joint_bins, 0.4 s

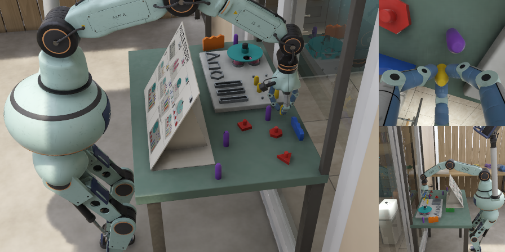R joints 8 60 54 1 58 -91, 646 -96 38, 0 0 -100, 13 99 0, 13, tips 0 -15 146, 12 7 146, -13 7 146. Torso joints 284. Base. Camera 219 -1295 978, 7 77 -63, 99 -12 -3

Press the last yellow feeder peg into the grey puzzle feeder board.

109 108 136 125 140 196 1 128 128 128 128 128 128 128 128 128 128 128 128 128
